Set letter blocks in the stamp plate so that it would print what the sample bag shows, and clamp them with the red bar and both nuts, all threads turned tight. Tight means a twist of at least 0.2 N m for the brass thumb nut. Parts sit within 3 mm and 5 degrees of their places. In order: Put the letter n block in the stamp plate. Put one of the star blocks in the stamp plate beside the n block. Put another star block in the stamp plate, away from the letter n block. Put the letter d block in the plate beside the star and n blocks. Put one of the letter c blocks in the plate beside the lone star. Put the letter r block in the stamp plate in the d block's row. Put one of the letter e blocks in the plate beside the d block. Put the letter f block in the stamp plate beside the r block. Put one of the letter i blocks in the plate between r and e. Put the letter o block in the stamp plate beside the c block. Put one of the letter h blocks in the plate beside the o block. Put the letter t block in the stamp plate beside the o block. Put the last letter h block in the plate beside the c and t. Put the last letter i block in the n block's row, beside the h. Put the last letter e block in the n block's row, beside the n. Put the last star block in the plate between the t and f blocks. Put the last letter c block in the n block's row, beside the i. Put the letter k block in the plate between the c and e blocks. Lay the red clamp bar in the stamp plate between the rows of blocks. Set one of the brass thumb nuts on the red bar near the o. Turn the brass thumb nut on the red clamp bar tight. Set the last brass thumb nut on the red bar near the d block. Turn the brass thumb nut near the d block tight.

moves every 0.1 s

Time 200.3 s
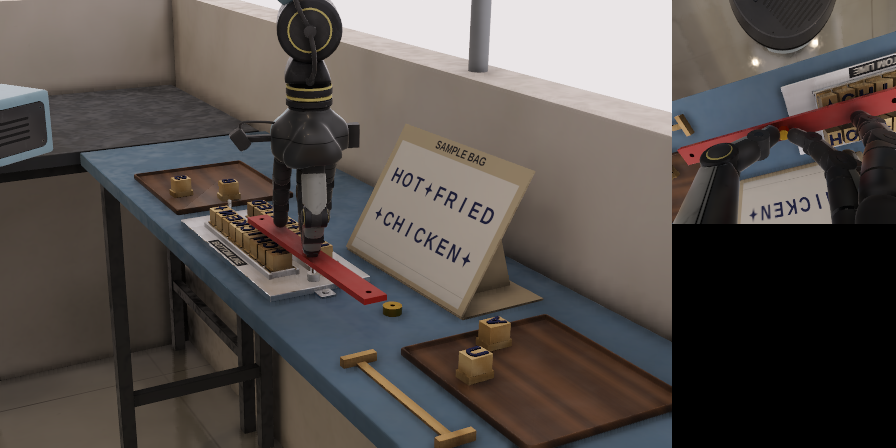C519 R497611565500600500484500599008t500482675i530595676m500514677r470595676e452435558

R482499546e490498530
R481499546e489498528
R482499546e489499529
R482499546e488500530
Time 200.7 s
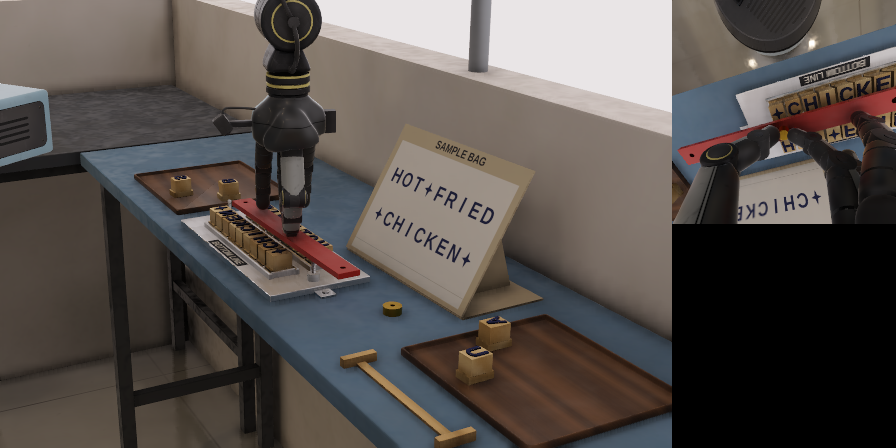C519 R489611585500600500484500599008t500482675i530595676m500514677r470595676e447434571

R482500546e487500529
R482500544e487501528
R485499537e489501523
R488500530e491502518
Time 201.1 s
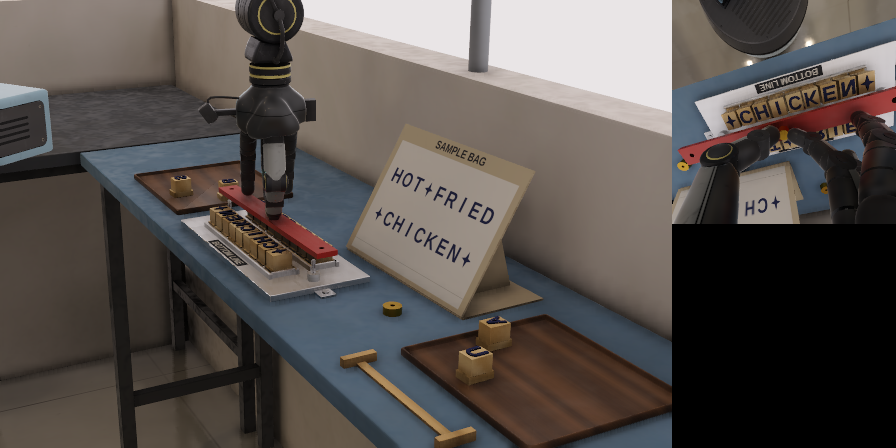C519 R481611602500600500484500599008t500482675i530595676m500514677r470595676e442435584

R492501520e495503512
R496502512e499503507
R498502505e502502502
R499503501e503502500
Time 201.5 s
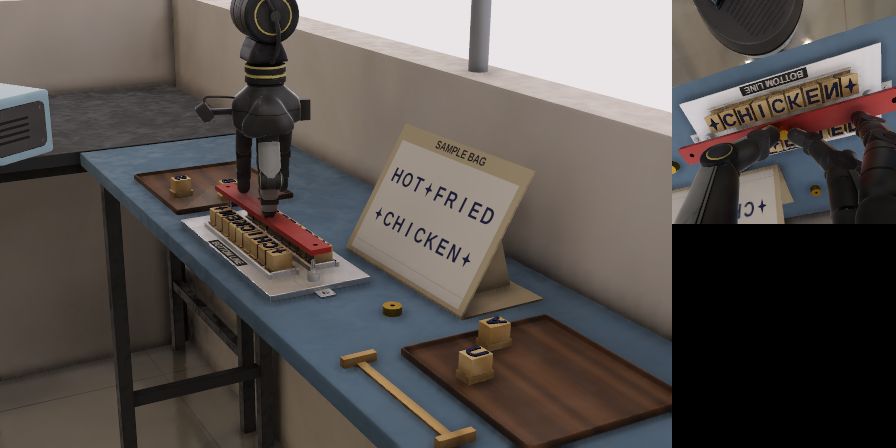C519 R480612607500600500483500599008t500482675i530595676m500514677r470595676e440436588

Re502502500
R500500500
hold
R500500500
hold
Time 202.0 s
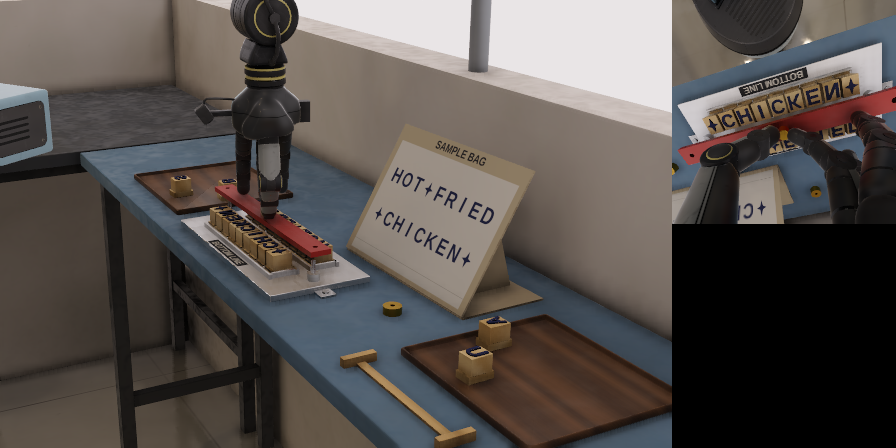C519 R480613607500600500483500599008t500482675i530595676m500514677r470595676e441436588

hold
hold
R500500500499501500500
R500501500
R499502501499501499500
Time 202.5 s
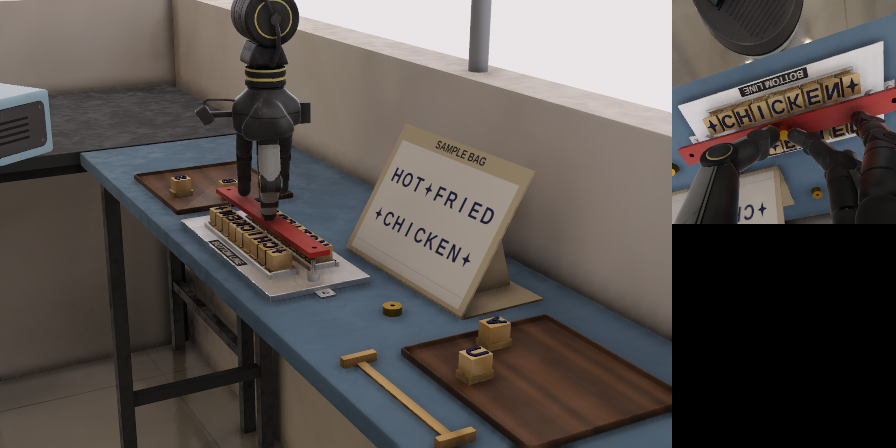C519 R480613607500600499484500599008t500482675i530595676m500514677r470595676e441437589

R499503500
R499503500
R500502500
R501501500
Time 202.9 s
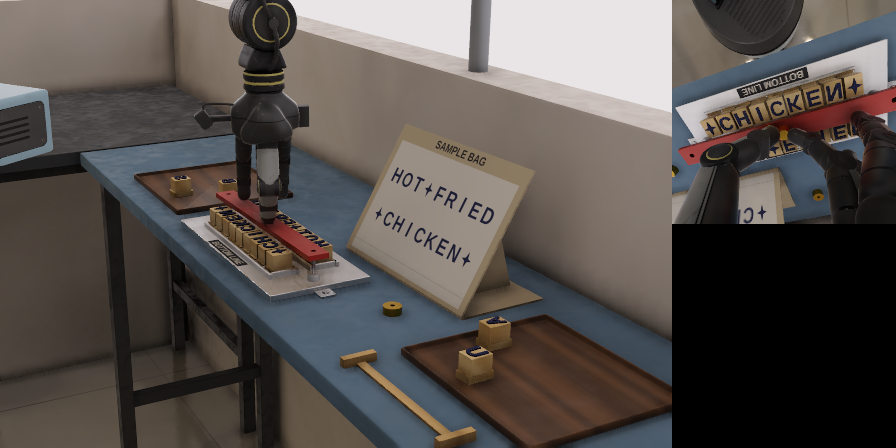C519 R479615607501600499485501599008t500482675i530595676m500514677r470595676e441438591

hold
R500501500
R500501499
hold
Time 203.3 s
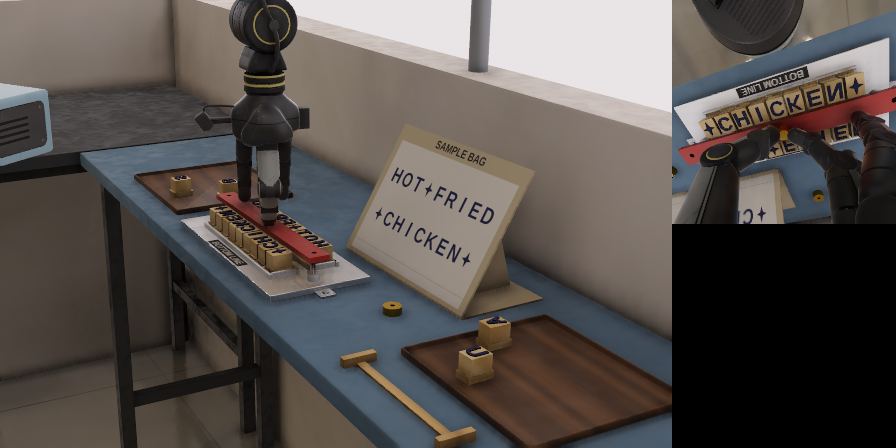C519 R480615607501600499485501599008t500482675i530595676m500514677r470595676e442438591

R499500499
R498500500
R499500501
R501500501
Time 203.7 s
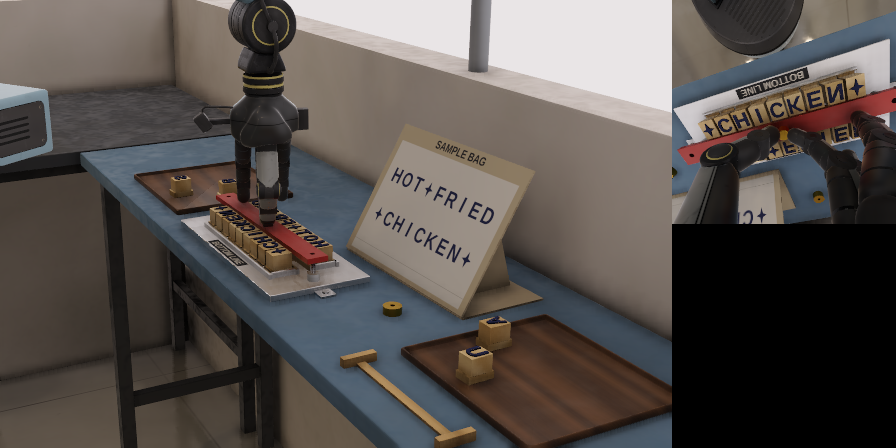C519 R479616607501600499485501599008t500482675i530595676m500514677r470595676e442438591

hold
R501500499
R500501499
hold
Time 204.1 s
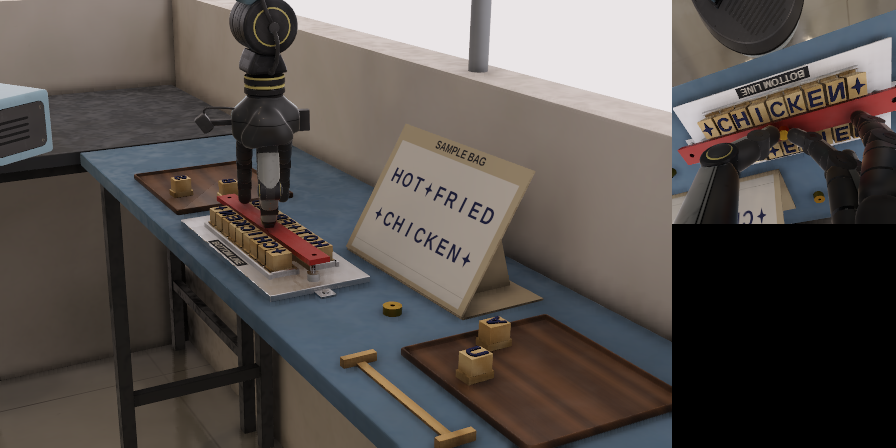C519 R480616607501600499485501599008t500482675i530595676m500514677r470595676e442439591

R500501500
R499502500
R499503500
R500504500
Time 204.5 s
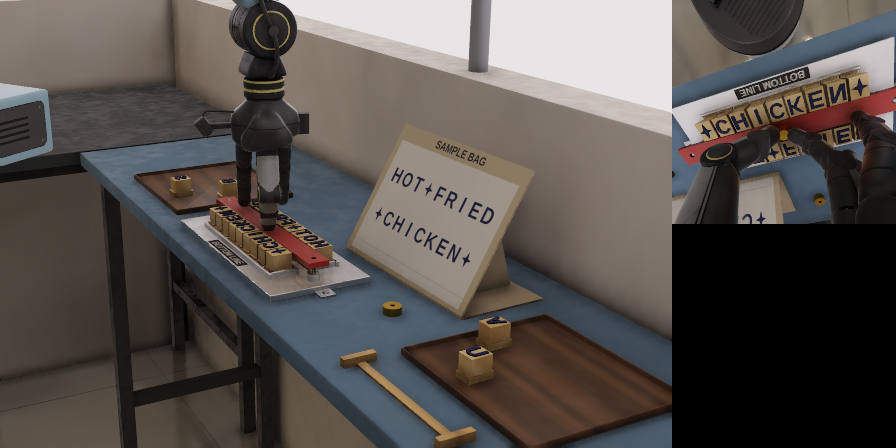C519 R479617607501600499485501599008t500482675i530595676m500514677r470595676e443439592

R500505500
R500505500
R500505500
R500505500
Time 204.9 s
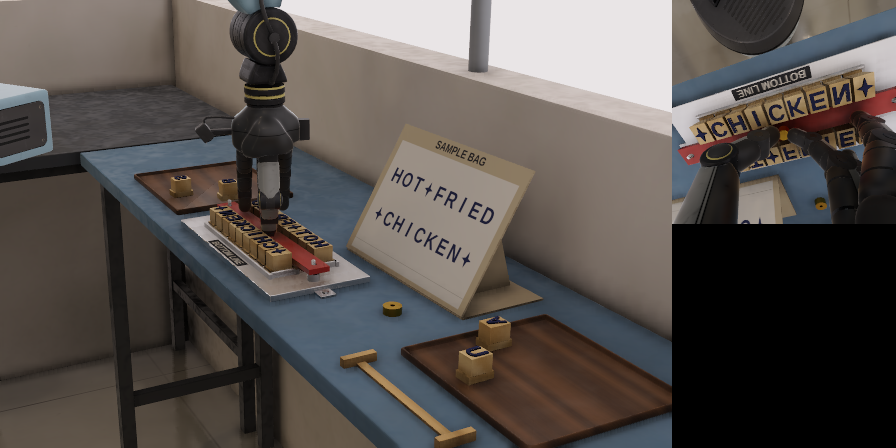C519 R480620607501600499485501599008t500482675i530595676m500514677r470595676e445441593

R499505500
R500499500
hold
hold
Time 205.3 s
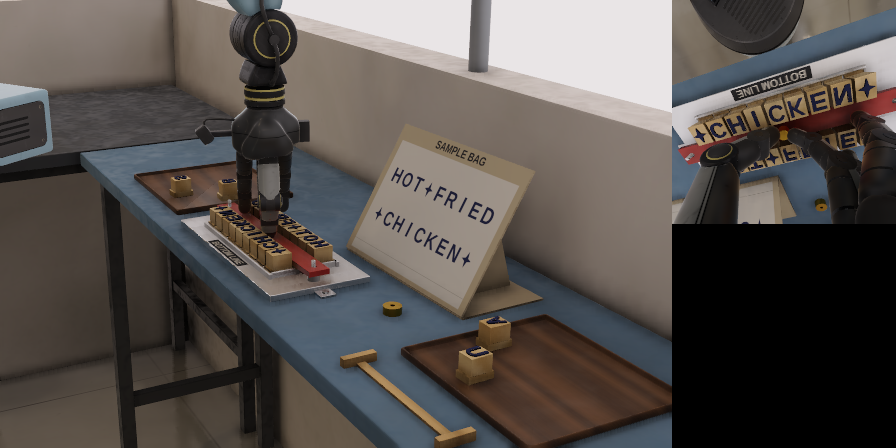C519 R480620607501600499485501599008t500482675i530595676m500514677r470595676e446442593

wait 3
R500500500t500521490m500468483
Rt500509496m500486494
Rt500499500m500500501
Rm500501500
Rt500499500
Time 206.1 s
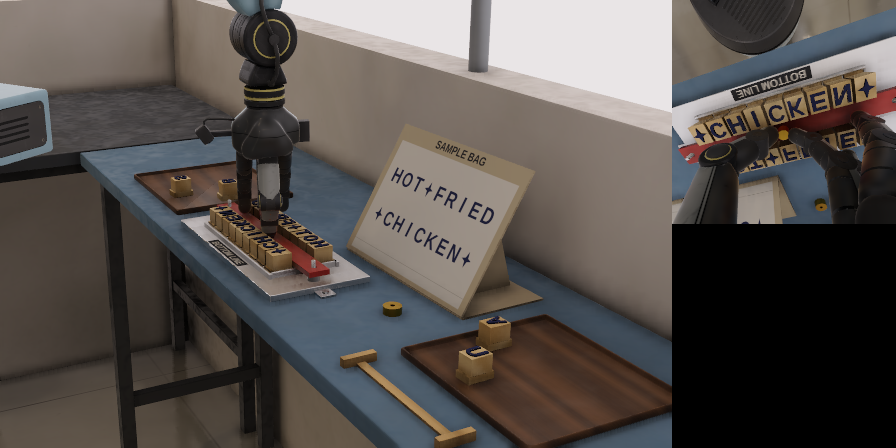C519 R480620607501600499485501599011t500481675i530595676m500515678r470595676e446441593

R500500500m500501500
Rt500499500i500502499m500501500r500502499
R500498500
R500495500m500502500
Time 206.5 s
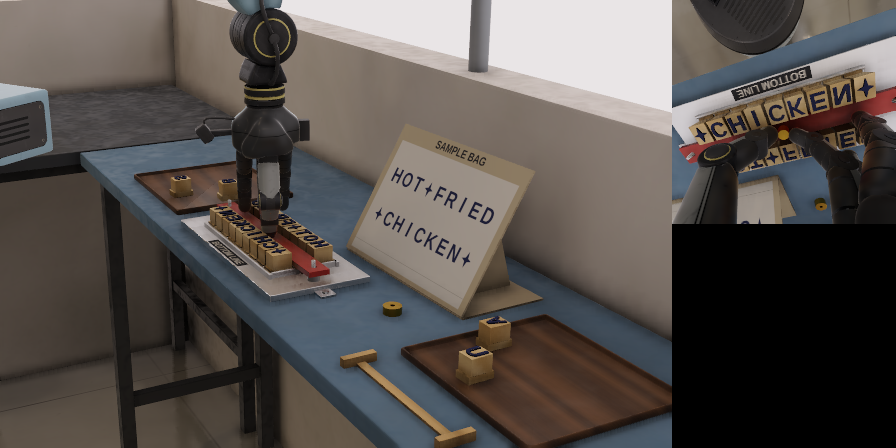C519 R480620607501600499485501599014t500480675i530596675m500517678r470596675e445441593

R499486500
R499476500
R500476500i500511495r500511494
R501483500i500519489m500501500r500519489
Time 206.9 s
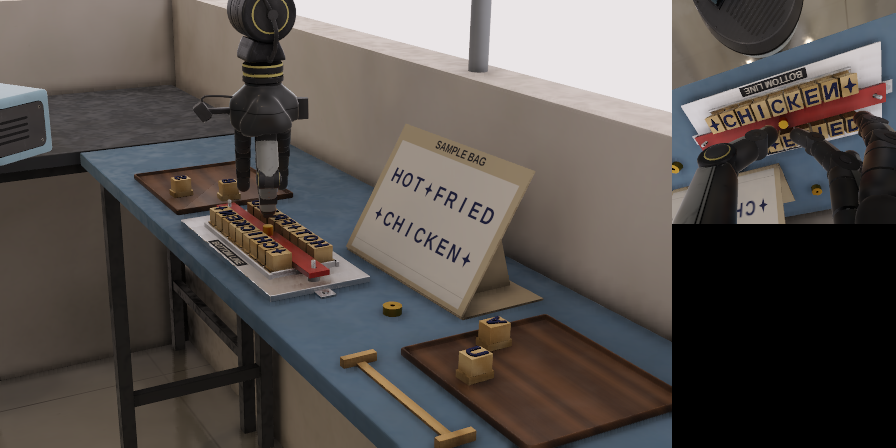C519 R479611607501600499485501599015t500480675i530602673m500518678r470602673e439436590

R501492500t500499500r500520488
Ri500516489r500517488
R500499500i500511492r500510492
Ri500509493r500507494
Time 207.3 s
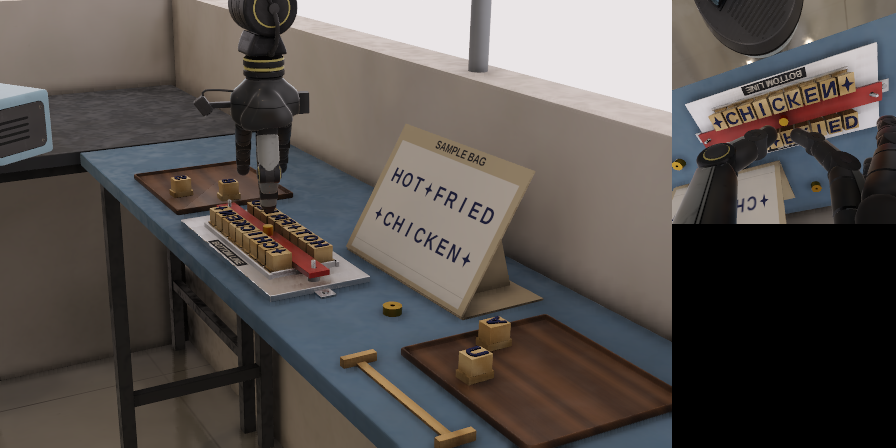C519 R480610607501600499485501599016t500479675i530621660m500519678r470621660e438434589

hold
Rt500493504m500508503
Rt500472508m500528507
Rt500449506i500501499m500548505
